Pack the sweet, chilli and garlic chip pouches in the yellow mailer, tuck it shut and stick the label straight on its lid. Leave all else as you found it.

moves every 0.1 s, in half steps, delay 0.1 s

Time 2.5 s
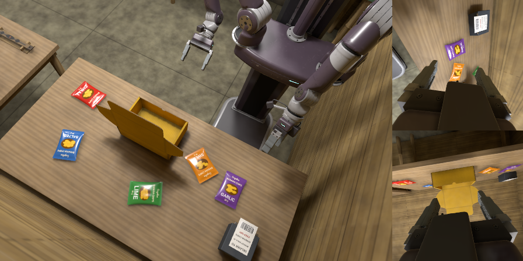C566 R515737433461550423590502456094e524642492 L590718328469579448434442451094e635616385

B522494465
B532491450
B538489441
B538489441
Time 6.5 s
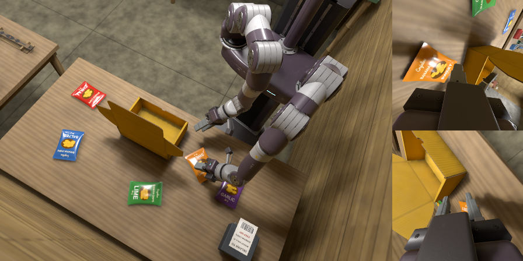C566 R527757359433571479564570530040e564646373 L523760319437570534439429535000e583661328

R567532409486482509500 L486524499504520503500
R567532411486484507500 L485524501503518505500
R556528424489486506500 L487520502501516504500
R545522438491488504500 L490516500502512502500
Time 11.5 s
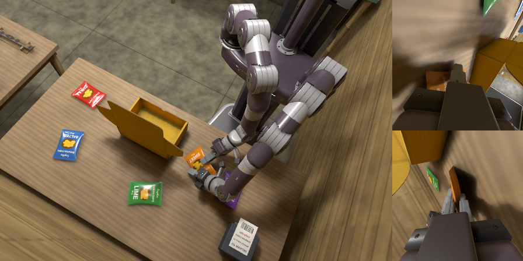C566 R531768326432562461553579531014e569666368 L517774317443566548449425543000e581686325

R500490502 L493492495
R500486502 L485480483
R502476502 L477464473
R501462504 L470454465
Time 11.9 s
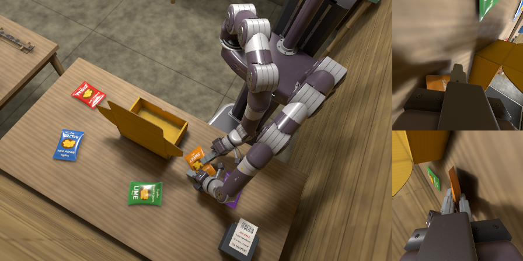C566 R531766326432562461553579531014e569664368 L516773315443567548449426543000e581687325

R500444502 L469454463
R500438502 L472460468
R500458502 L483474482
hold
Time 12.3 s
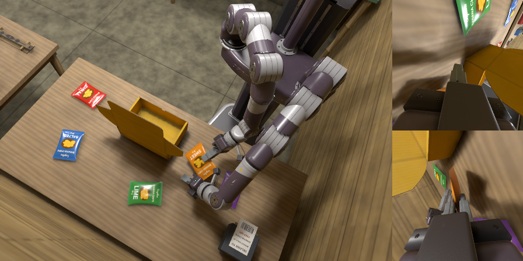C566 R531755326432562461553579531014e568655371 L509764307443567548449426543000e580689324

R500496502
hold
R501494504 L502496502
R504476519498498500500 L508480500
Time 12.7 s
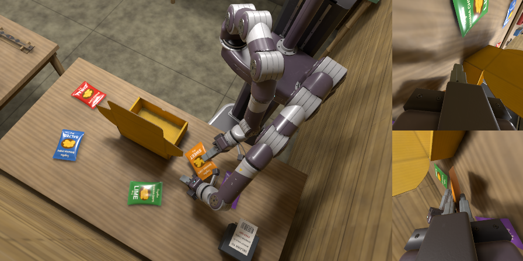C566 R531754326432562461553579531014e568653371 L509763306443567548449426543000e580690324

R507454536498496498500 L515460495500498500500
R510432553498494498500 L524442493500494500500
R508420563498492498500 L530432492500494500500
R505416568499490496500 L535428491500494500500
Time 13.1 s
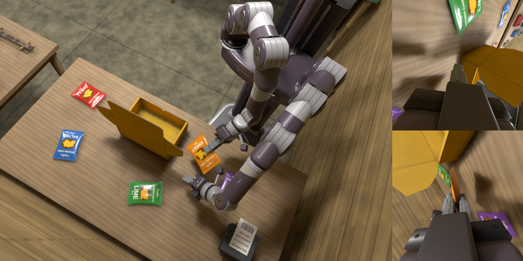C566 R533744334434562457553578532014e569644376 L512755305442567546448425542000e581679322

R498416571499488496500 L537430487500494500500
R488418571499486496500 L542432484502492500500
R476422571499486494500 L548436483502492500500
R458432567502484492500 L559446481500492498500
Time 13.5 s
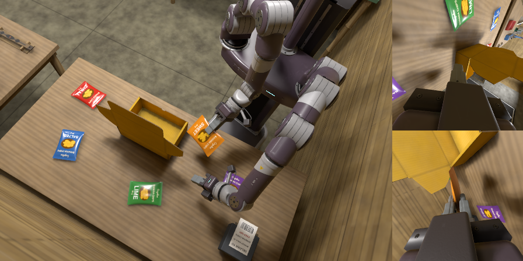C566 R532729346440564451553577536014e566625390 L519742302439566544446425539000e586662321

R441446562504480493500e431436580 L567460479500490498500
R422468552505478493500 L574482478500490498500
R411492539505478493500 L578506477498490498500
R403512523507480493500 L580528479499492496500
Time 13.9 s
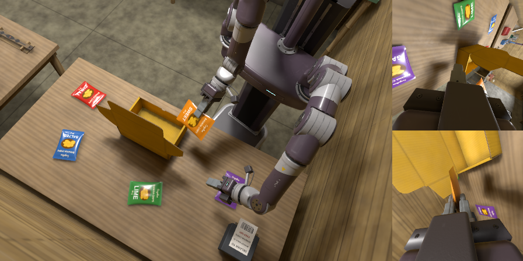C566 R518718359453568444551573546014e552612406 L535735297436567539443425534000e595650319

R402524513509482494500 L577540483499492496500
R403534505511482496500 L578554487497494493500
R404540501511482498500 L580560489497496493500
R408544500513484498500 L581566494497496493500
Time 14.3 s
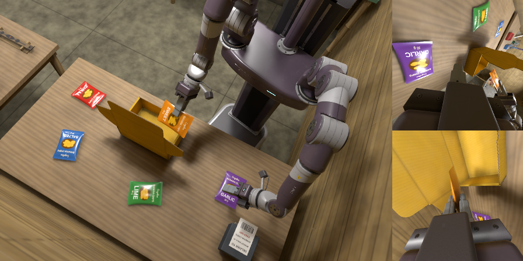C566 R498724361464574443547567558014e534614410 L551744293437569534439428532000e603651316

R414542499513486496500 L583568494497496493500
R423538499513488498500 L584570498497498493500
R433532499513488498500 L582566498495498495500
R449524502512490500500 L571556500497498495500
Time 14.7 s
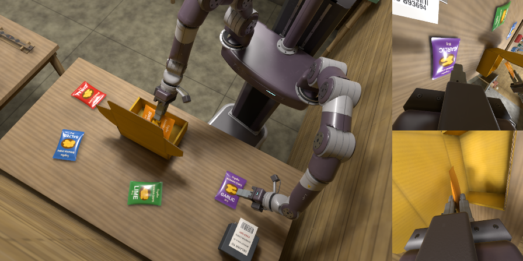C566 R480733360471580447542560568014e518622409 L568759292439572532435431532000e612659311

R462514505510492502500 L557542499497500495500
R479506502 L533522500
R494500501502498500500 L512506502
hold
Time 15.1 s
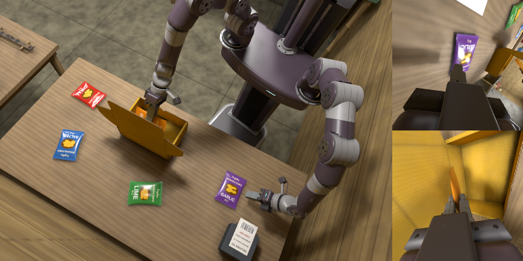C566 R473736361474583451538556574014e512625408 L578766292440574530434433533000e619665309

hold
R502524500
R498550500
R496574497
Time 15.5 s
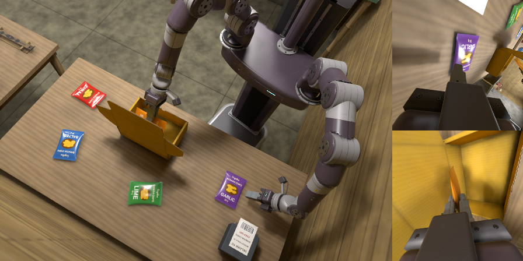C566 R473737361474583451538556574014e511627407 L578766292440574530434433533000e619665309

R496582499
R496578499498500500500
R498568500
R498552498
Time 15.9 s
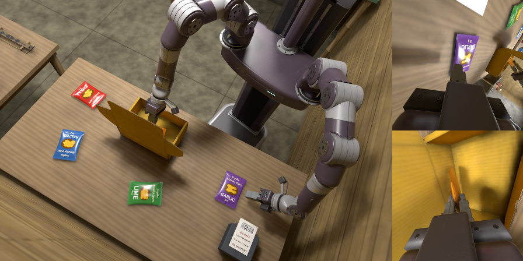C566 R472755360474583450538556574014e505640403 L578766292440574530434433533000e619665309

R498540498
R500522500
hold
hold
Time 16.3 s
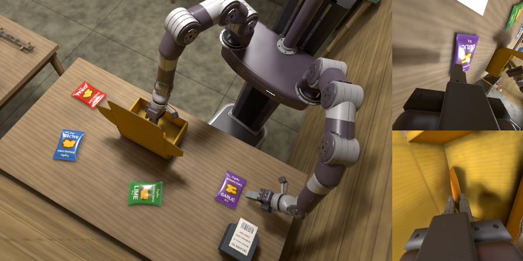C566 R471763359474583450538556574014e503649401 L578766292440574530434433533000e619665309

hold
hold
hold
R502498500
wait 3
R502498502500500500536
